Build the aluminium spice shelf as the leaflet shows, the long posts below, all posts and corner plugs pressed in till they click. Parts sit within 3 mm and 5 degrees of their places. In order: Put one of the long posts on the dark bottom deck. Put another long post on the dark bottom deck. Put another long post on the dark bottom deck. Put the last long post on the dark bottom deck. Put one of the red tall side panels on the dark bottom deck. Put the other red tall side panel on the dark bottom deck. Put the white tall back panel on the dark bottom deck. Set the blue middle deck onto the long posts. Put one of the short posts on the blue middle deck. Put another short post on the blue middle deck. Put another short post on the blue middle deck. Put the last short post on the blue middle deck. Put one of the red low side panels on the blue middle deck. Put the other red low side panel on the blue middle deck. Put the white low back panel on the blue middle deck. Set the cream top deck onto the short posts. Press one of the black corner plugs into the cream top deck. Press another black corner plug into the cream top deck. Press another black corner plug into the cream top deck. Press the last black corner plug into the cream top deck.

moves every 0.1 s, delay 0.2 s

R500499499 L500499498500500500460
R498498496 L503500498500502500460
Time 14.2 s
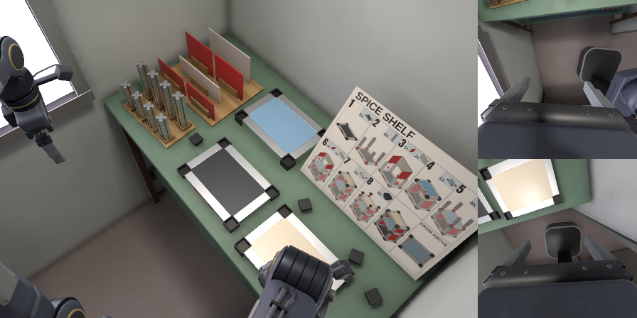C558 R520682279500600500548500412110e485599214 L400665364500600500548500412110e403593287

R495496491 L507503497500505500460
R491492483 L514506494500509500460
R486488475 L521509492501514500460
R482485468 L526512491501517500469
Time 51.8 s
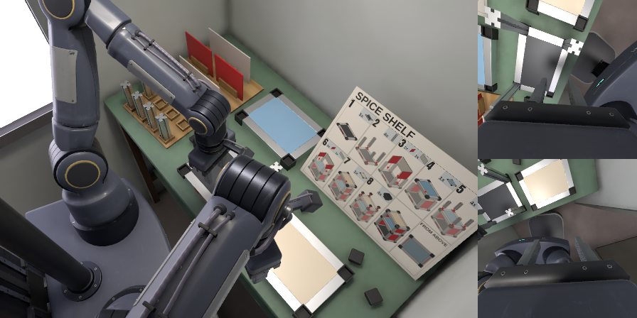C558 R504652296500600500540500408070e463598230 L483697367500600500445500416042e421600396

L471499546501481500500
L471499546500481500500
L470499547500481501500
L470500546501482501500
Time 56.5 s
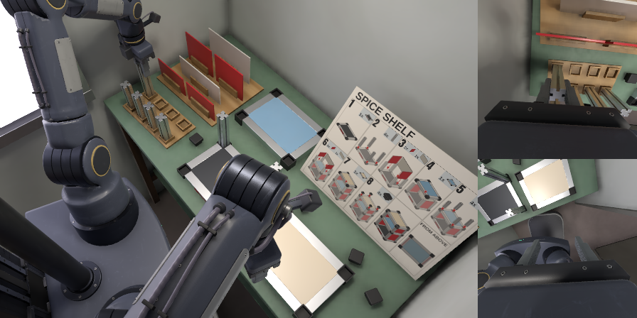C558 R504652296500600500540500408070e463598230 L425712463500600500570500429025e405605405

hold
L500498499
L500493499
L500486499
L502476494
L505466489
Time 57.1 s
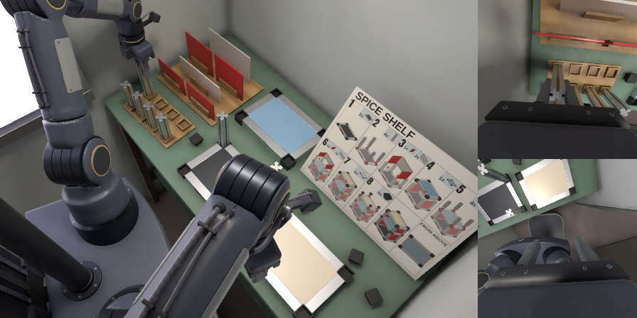C558 R504652296500600500540500408070e463598230 L425711463500600500570500429025e404604404

L509459480501501500500
L512458472
L515460467500501500500
L517462464499501500500
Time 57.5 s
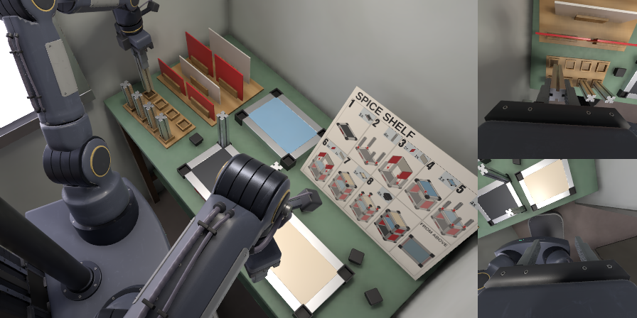C558 R504652296500600500540500408070e463598230 L428696457500600501569501428025e402598392

L518469460499501500500
L520477456499501500500
L522486452500502500500
L523493451
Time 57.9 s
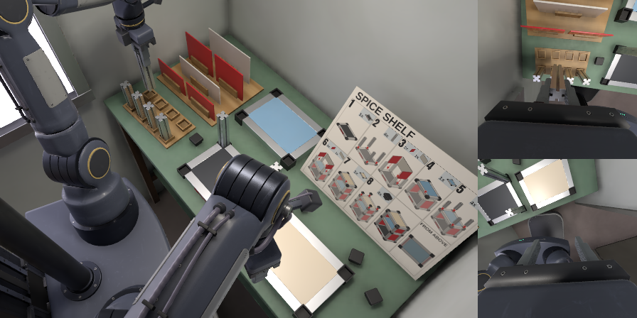C558 R504652296500600500540500408070e463598230 L435682441500600500569501427025e397593378

L523498450499501499500
L524502450499501499500
L523510453499502500500e496500491
L521518455
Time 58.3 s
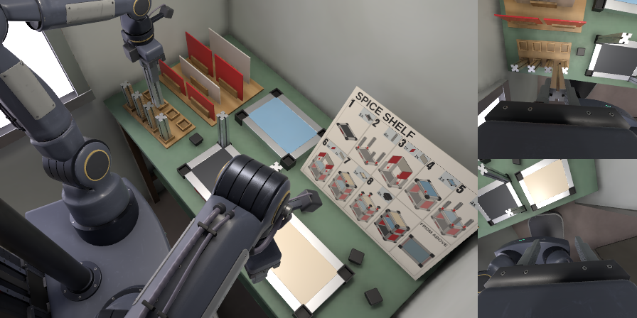C558 R504652296500600500540500408070e463598230 L445680421500600501567500426025e392593369

L519527459499501500500
L518533462500501499500
L518535464500501499500
L517535464
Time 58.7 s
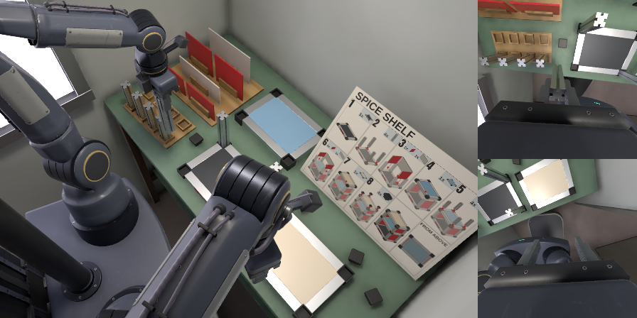C558 R504652296500600500540500408070e463598230 L453689402499600501565501424025e393593372

L514531471499501499500
L509524480
L504515490
L501508496
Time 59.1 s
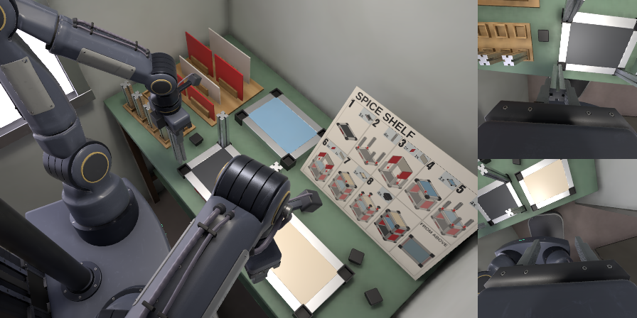C558 R504652296500600500540500408070e463598230 L460703389500600500565500424025e400595384

L500503499
hold
hold
L499499500
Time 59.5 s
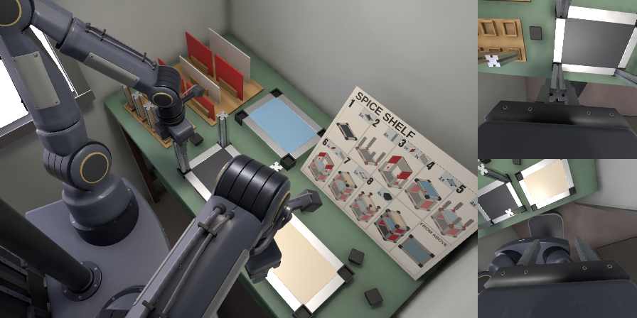C558 R504652296500600500540500408070e463598230 L461706387500600500564500424025e402596387

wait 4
L499500500
hold
hold
L499499500
hold
hold
L499503500
L499506500
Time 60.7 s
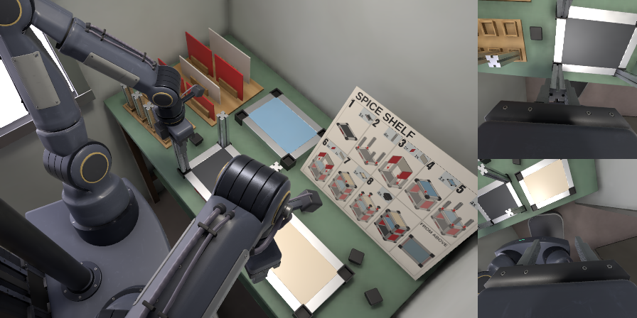C558 R504652296500600500540500408070e463598230 L460707388500600500564500424025e402596387

L499508500
L499509500
L499509499
L499508500
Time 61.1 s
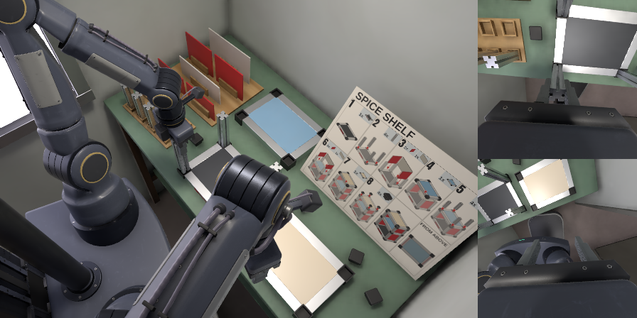C558 R504652296500600500540500408070e463598230 L460709388500600500565500424025e404597390

hold
hold
L499501500
hold
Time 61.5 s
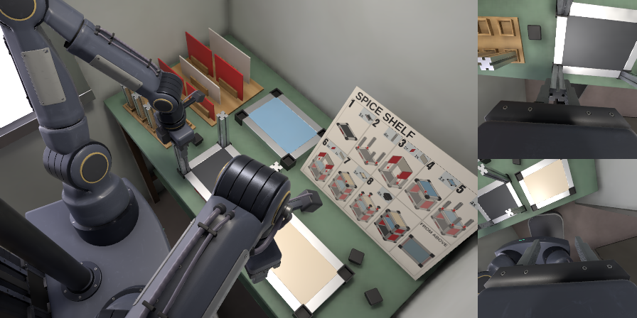C558 R504652296500600500540500408070e463598230 L460712388500600500565500424025e405597392

hold
L499505500
L499508500
L499511500
L499513500
hold
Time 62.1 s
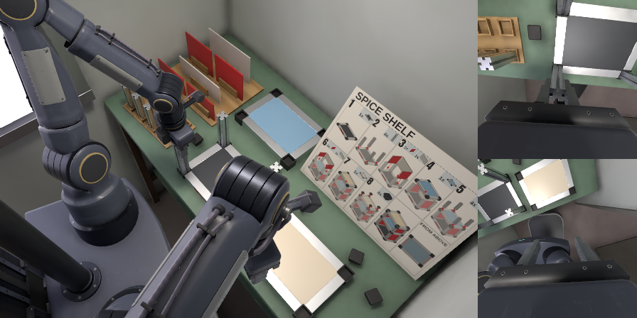C558 R504652296500600500540500408070e463598230 L460712388500600500565500424025e406598392

hold
L499508500
L499504499
L499503499
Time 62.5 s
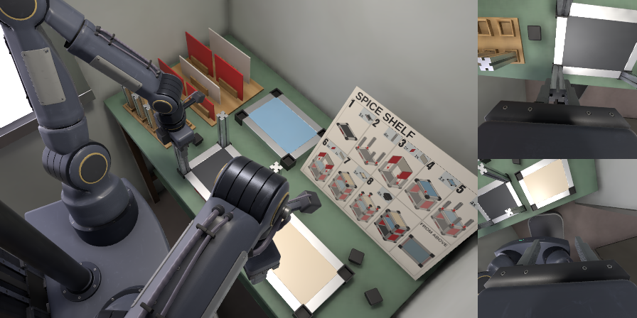C558 R504652296500600500540500408070e463598230 L460712388501600501564500424025e406598392

hold
hold
L499504499499500501510
hold
hold
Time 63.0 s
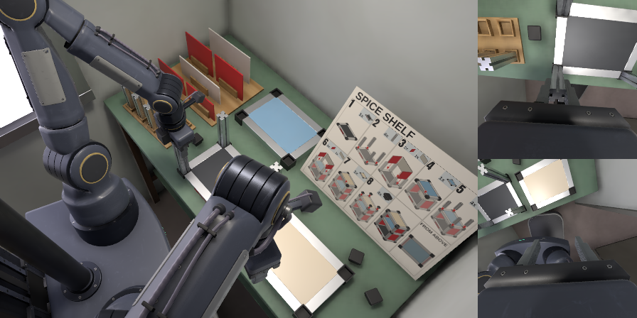C558 R504652296500600500540500408070e463598230 L461712388501600501564500424025e406598392

hold
L499499500500501500500
L499487500
L500476500
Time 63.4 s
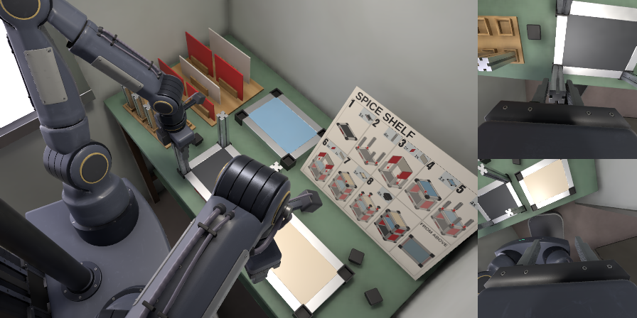C558 R504652296500600500540500408070e463598230 L460713388500600500564500423035e406598393

L500471500
L500473500
L500484500
L500493500
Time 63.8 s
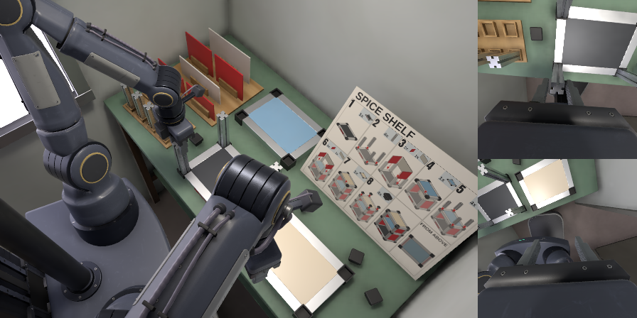C558 R504652296500600500540500408070e463598230 L461704388500600500564500423035e400595383

hold
hold
L499500499500499500478
hold
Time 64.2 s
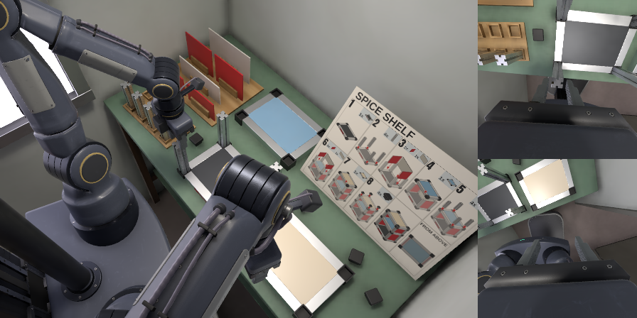C558 R504652296500600500540500408070e463598230 L461701388500600500564500423035e399595382

L499500500500500500500
hold
hold
hold
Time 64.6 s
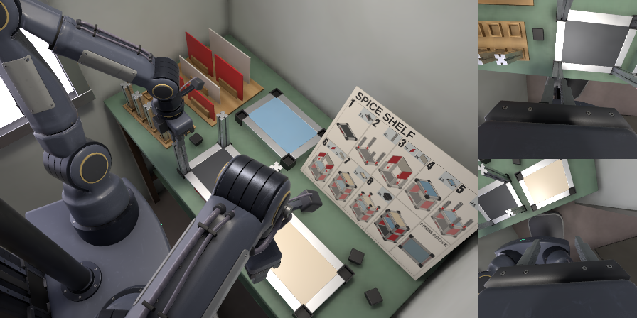C558 R504652296500600500540500408070e463598230 L461701388500600500564500423013e399595382

hold
L500502499
L500504499
L499505499
L499505500
hold
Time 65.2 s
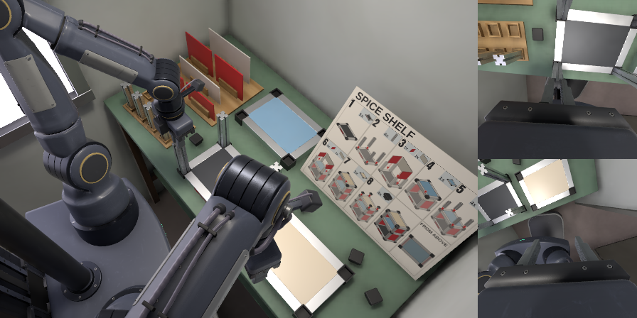C558 R504652296500600500540500408070e463598230 L461702388500600500564500423013e400595383

hold
hold
L499508500
L499511500
L499515500
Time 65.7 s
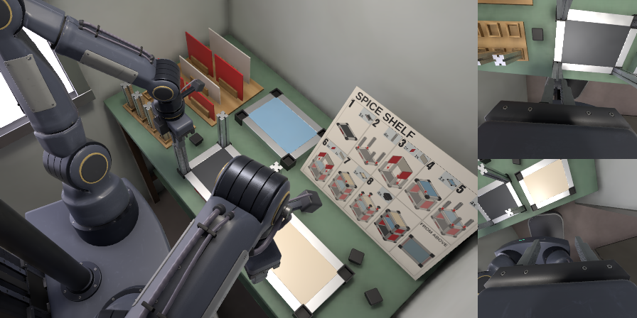C558 R504652296500600500540500408070e463598230 L461702388500600500564500423013e400595384

L499517500
L499518500
L498517500
L498511500
L498505500
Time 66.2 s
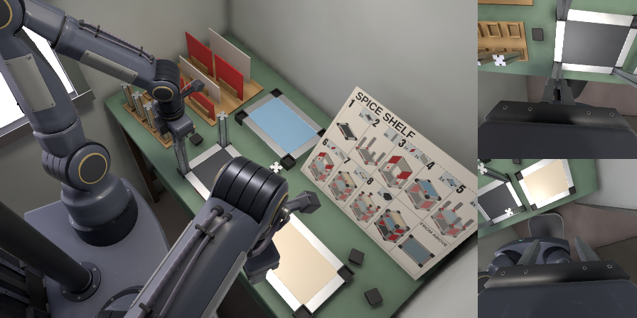C558 R504652296500600500540500408070e463598230 L461702388500600500564500423013e400595384

L499503500
hold
hold
L499503500
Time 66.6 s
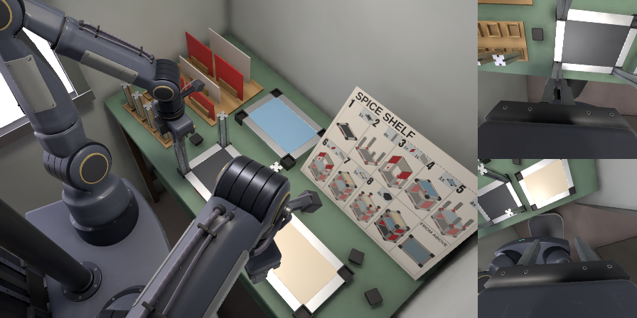C558 R504652296500600500540500408070e463598230 L461702388500600500564500423013e400595383

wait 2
L499502500
L499497500
L499491500
L499485500
L499485499
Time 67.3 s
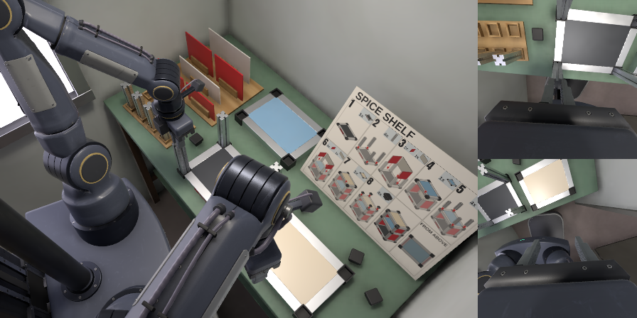C558 R504652296500600500540500408070e463598230 L461701388500600500564500423013e398595382

L499491500
L500497500
hold
hold
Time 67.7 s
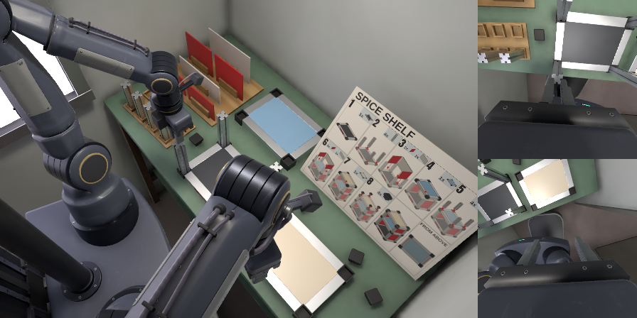C558 R504652296500600500540500408070e463598230 L461696388500600500564500423013e396594379

L501500504500498500513
L503500510500494500500
L507501518500489500500
L510502524500486500500
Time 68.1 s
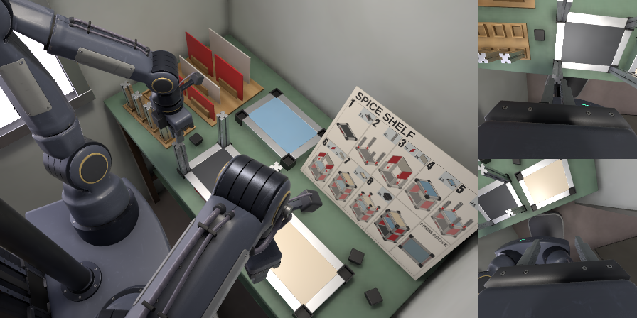C558 R504652296500600500540500408070e463598230 L461697389500600500566500425013e397594380

L512502528500483500500
L512502530500482500500
L512503530501482500500
L512503530501482500500
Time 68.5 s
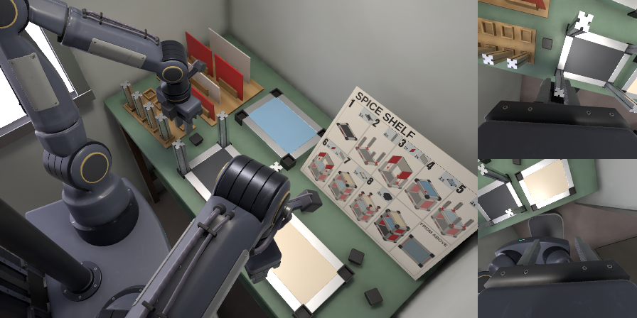C558 R504652296500600500540500408070e463598230 L467697401500600500583500444026e403596388

L513502530501481499500
L512502529500482499500
L512502530500482500500e510510521
L512502530500482500500
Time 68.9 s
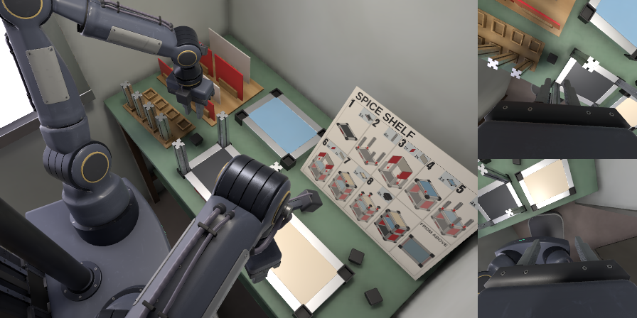C558 R504652296500600500540500408070e463598230 L472699412500600500594500465026e408599396

L512503530501482500500
L513502529501482500500
L512502529501482500500
L512502529500483499500
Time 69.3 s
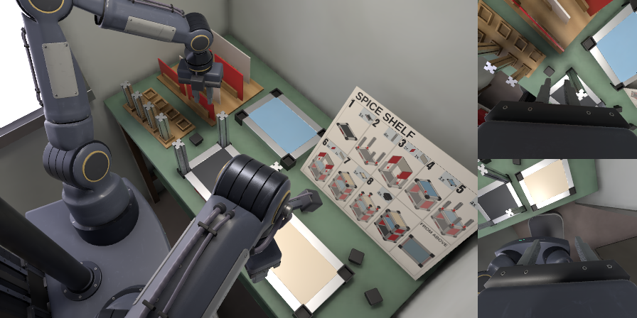C558 R504652296500600500540500408070e463598230 L477700426499600500600501491026e413604404

L512502529500483499500
L512502529501482500500
L513502529501481500500
L512502529500482500500
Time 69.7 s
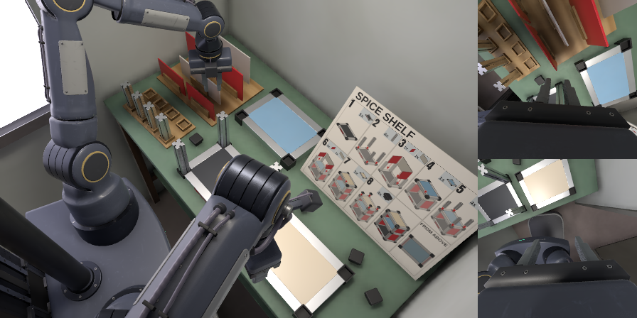C558 R504652296500600500540500408070e463598230 L483701438500600500598500517026e419609410

L513502530500482499500
L512503530501482499500
L512503529501482500500
L512503528501483500500e516519514
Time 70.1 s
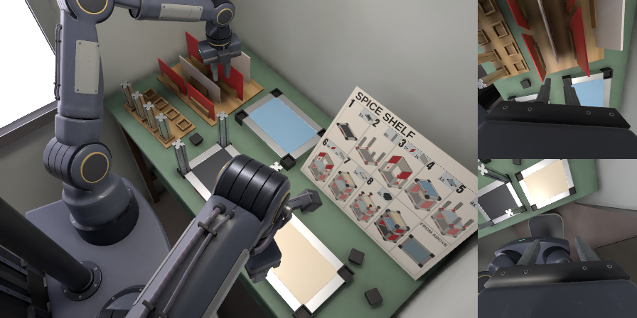C558 R504652296500600500540500408070e463598230 L489702451500600500590500543026e426615416

L511503525500485500500
L508504521500487500500
L506503514501491500500
L503501507501495500500
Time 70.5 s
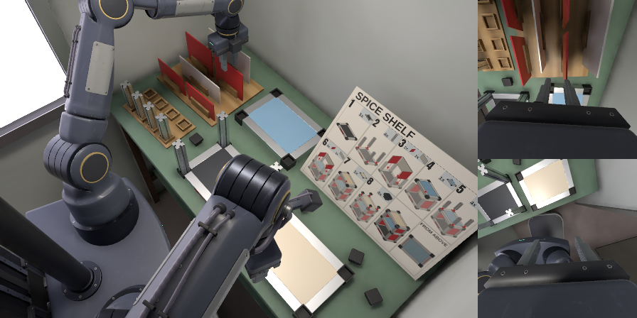C558 R504652296500600500540500408070e463598230 L494704463500600499577501563026e433623421

L501499502
hold
L499499500
hold
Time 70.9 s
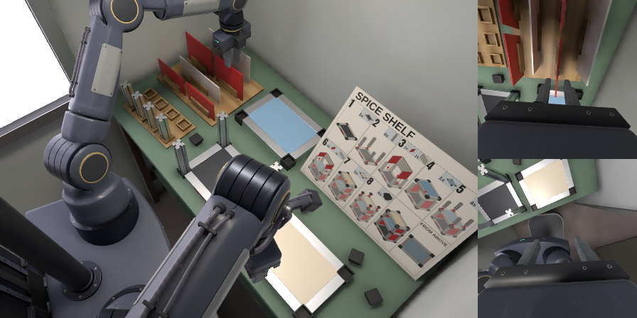C558 R504652296500600500540500408070e463598230 L495705466499600500573500569026e435624421

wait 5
L499499498
hold
hold
hold
L499505499
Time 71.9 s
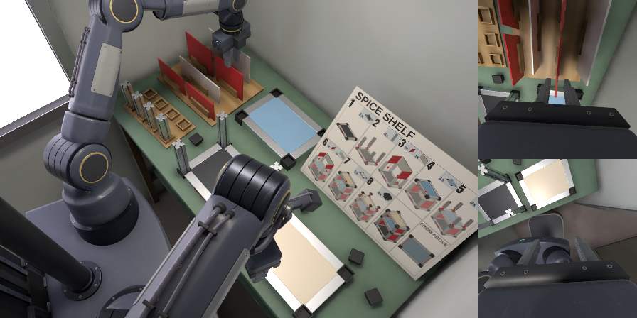C558 R504652296500600500540500408070e463598230 L495705466500600500573500568026e434624421

L499513499
L498522499
L499526499500499499500
L499523499
